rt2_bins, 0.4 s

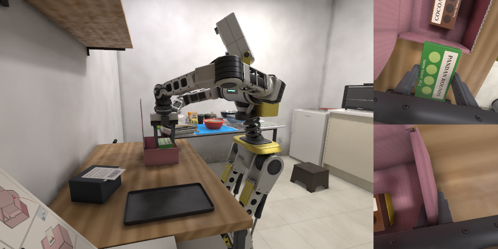R 486 -147 871, 39 0 -92, -1 -100 0, 9. L 485 129 980, 0 0 -100, -100 1 0, 59. Base. Camera 574 879 1202, -24 -95 -20, -97 24 0

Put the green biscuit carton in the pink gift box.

0 128 128 128 128 128 128 255 130 46 125 128 128 128 130 128 128 128
